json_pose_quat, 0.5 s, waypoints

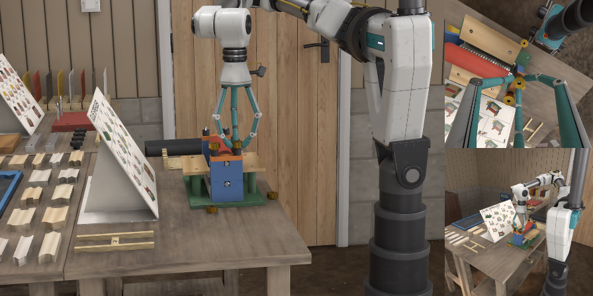R 364 -178 161, 0 0 -100, 6 100 0, 24, tips 0 -18 199, 17 10 199, -16 9 200. Base. Camera 634 1594 588, -13 -96 -24, -99 14 -2
{"arm": {"position": [0.364, -0.178, 0.161], "rotation": [0.001, 0.030, 1.000, 0.002], "gripper": 0.024, "thumb": [0.000, -0.018, 0.199], "index": [0.017, 0.010, 0.199], "middle": [-0.016, 0.009, 0.200]}, "base": [0.000, 0.000, 0.000]}

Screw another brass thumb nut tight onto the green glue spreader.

{"arm": {"position": [0.363, -0.177, 0.161], "rotation": [0.001, -0.407, 0.914, 0.001], "gripper": 0.031, "thumb": [0.000, -0.021, 0.199], "index": [0.019, 0.011, 0.199], "middle": [-0.020, 0.011, 0.200]}}
